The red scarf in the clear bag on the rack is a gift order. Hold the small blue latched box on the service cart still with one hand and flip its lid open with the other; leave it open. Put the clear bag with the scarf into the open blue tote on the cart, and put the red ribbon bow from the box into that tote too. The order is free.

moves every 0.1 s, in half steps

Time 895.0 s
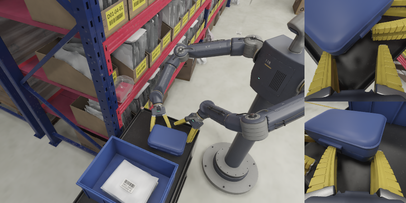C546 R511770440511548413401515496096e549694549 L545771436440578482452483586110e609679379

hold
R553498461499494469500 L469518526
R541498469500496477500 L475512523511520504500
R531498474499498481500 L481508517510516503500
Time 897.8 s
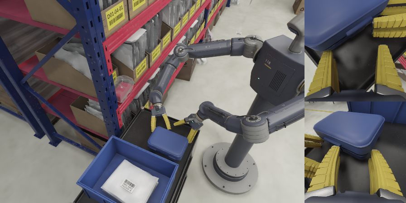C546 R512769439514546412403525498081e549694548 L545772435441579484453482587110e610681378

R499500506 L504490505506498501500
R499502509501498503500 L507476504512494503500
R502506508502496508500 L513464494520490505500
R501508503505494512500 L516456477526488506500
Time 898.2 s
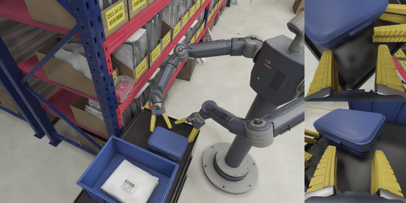C546 R512769440513548413402521496097e549694549 L547766435439579490449471581110e612680372

R500510496505492515500 L510462459531486506500e550506423
R502510489505492515500 L500474452533484508500e554516423
R504510486505494512500 L489488456531484506500
R505506484504496509500 L479500465527488504500
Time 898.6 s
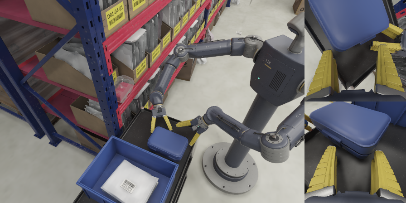C546 R513771438512552416401511492097e548693546 L546761425436577501442452566110e623684357

R503504488 L479510481519492504500
R503502490502498501500 L485514494510496503500
R507502495 L489510503
R510502494500496500500 L490504506501502503500
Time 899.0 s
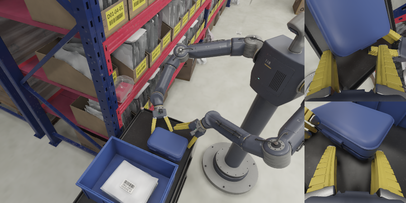C546 R513772436513554417401509491098e548692545 L543763424435576504441446561110e627690354

R512502503 L497500512
R513502510499498497500 L502500517502502501500
R514502520 L506500525e489496510
R514502527 L511500529e480476518
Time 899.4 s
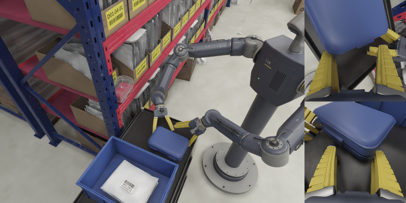C546 R516771439514553416401510490097e548693547 L544764428435576506442446561110e625690355

R514502531 L512500530e470452527
R512502530 L512500528e466436534
R509502524 L508500521e470442531
R506502517 L506500513e479458525
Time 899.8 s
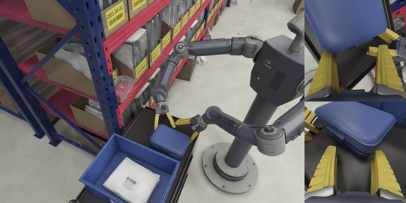C546 R518771444514553416401510490096e549692553 L546763433434575506443445561110e619679361

Le489476515
hold
L500500500
hold
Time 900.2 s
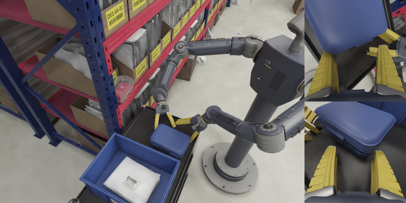C546 R519771445514553416401510490096e549691554 L546763434435575506442445561110e618675363

hold
R492504493 L498500499
R486504485
R482504476 L497502498
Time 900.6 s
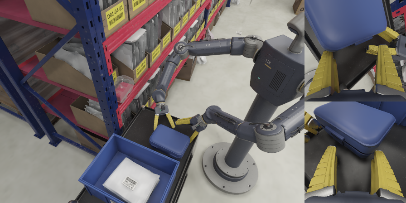C546 R517771443514553416401510490096e549692552 L546763433435576506442446561110e618675363

R480500470
R482490471 L498502499
R482476476e494482471
R476462481499500502500 L498502499
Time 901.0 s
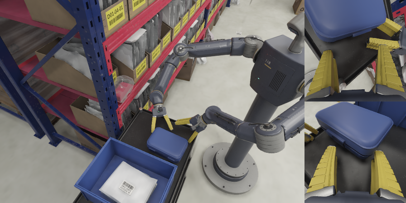C546 R513768437514553416401510490097e548691546 L546764433435576506442446561110e618676363

R473454487497500505500
R470450492496500507500
R468446491498502508500 L499500502
R470442485500504507500
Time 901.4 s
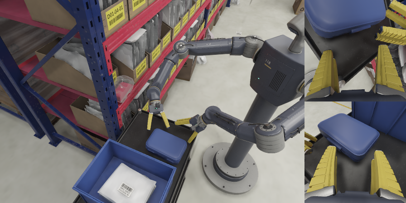C546 R506757435511552415401505490097e547685545 L545764433435576506442446561110e618676363

R472436477502508508500 L498500499
R472438465500512507500
R471444458497514505500
R470456452496514502500e497472466 L498502499
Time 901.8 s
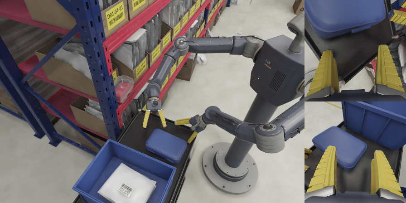C546 R500744427501552415400501499097e546676541 L545764433435576506442446561110e618676363

R467462449496518502500
R468472444497520501500
R466482448496518500500
R468492451496516500500 L497500501
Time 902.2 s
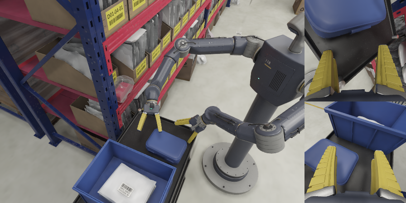C546 R493739416490550414401501512097e545673531 L545764433435576506442446561110e618676363

R472498456496516502500
R477500464496514502500 L498502499
R485504475497510501500
R492504486
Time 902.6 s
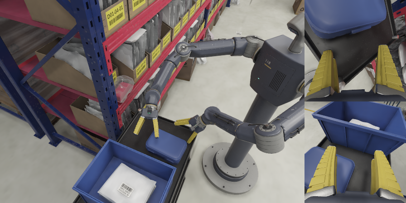C546 R488739408483548414402501520097e546676524 L544764433435576506442446561110e618677363

hold
hold
hold
R500500500500502500460 L500484493501500498500
R503502502500502500460 L500470484503498495500
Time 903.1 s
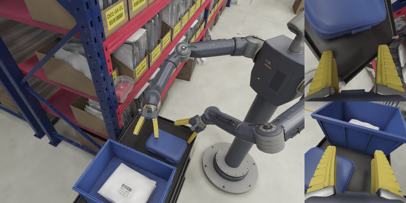C546 R488739408482548414402501521097e546676523 L544763432435576506442446561110e618676363

R515504511500502500460 L513468461505498491500e524462467
R526506522500504500500 L527476437507498488500e539460449
R545510533501508498500 L537486420507498488500e553468436
R560516544501510498466 L542494413508498486500e560476433
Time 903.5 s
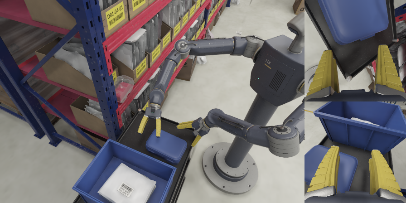C546 R494741413479548415403501525078e545674530 L549758420441580508437448557110e626668353

R571518553499512497500 L537502408508498486500e561480439
R577520559499514497500 L527508402508496486500e556480447
R579522560500514496500 L517518403509496484500e548484458
R575526558500512496500 L508522403509498484500e540492468
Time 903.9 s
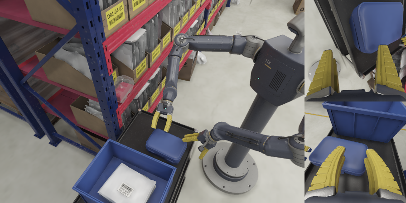C546 R510745425470549418406502535056e546673546 L556760399449585512430451553110e638664341

R572536551499512497500 L502524402508498486500e540512468
R565546543499514497500 L499528402508496486500e534522474
R549556527501512498500 L494532406509496484500e522526483
R533562510501510498500 L486536413507498483500
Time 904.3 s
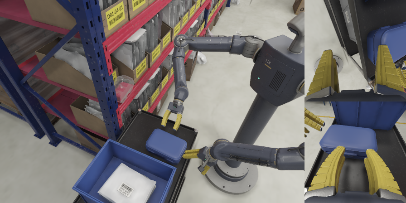C546 R524755434463550421410504544056e548682556 L555766378458589517424456548110e645668335

R520566498499508497500 L475540437507498488500
R511564493499506497500 L464542463504498493500
R507554492501506498500 L466538487
R502538492500504500500 L474530501501500498500
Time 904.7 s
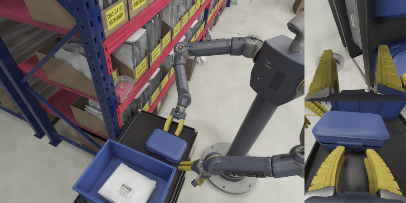C546 R527768433460550424413505549056e549694553 L548774369464591520421459546110e642677337

R500520496 L489516503
L496506502
hold
hold
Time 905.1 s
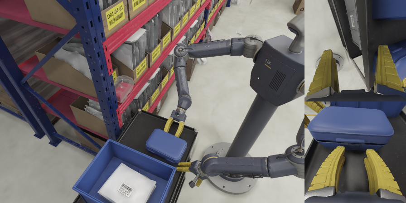C546 R527771433459550424413505550056e550696552 L547776369465591521421459545110e641680339

R497498494502502501500 L497506505
R496496486 L497510510500498500500
R496496484501502503500 L496510511
R494496490 L496504507
